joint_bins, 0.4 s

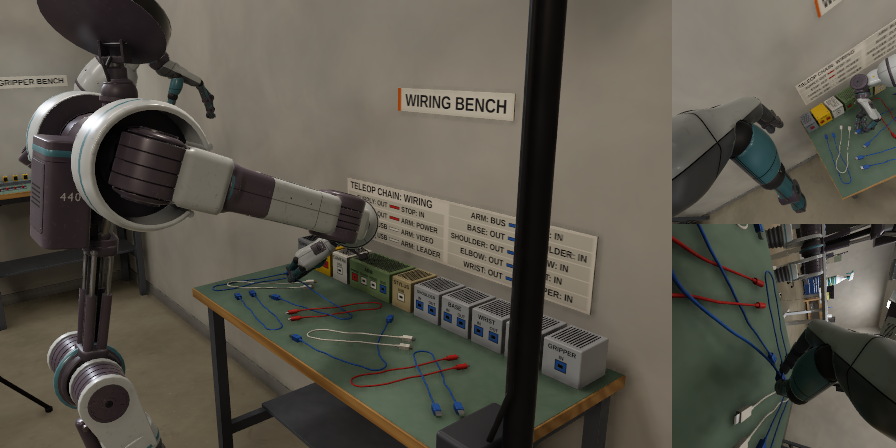R joints 78 -1 -94 48 -48 84 16, 611 259 65, -11 69 -71, -99 -14 1, 2, tips 22 42 153, 24 74 154, 9 55 80. L joints 5 76 51 122 86 -102 22, 424 535 562, 0 0 -100, -100 0 0, 119, tips 21 14 152, 30 -130 154, 6 -130 154. Torso joints 557. Base. Camera -370 -1276 739, 58 77 -27, 80 -60 -2

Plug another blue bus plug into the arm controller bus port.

117 169 143 178 130 66 147 0 129 132 127 129 124 127 128 129 127 128 127 128 128 128 128 127 255 128 128 128 128 128 128 128 128 128 128 128 128 128
